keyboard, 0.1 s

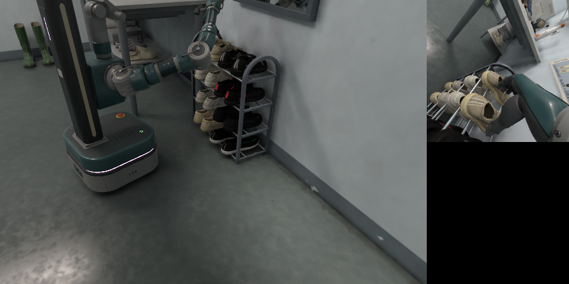R 2 392 1604, 29 94 16, -53 2 85, 88, tips 8 -10 123, 21 94 126, 4 93 126, -13 93 122, -28 95 107. Base. Camera 1057, 1 57 82, 100 -2 0

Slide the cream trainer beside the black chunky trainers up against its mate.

> d1 f1 w1 x1
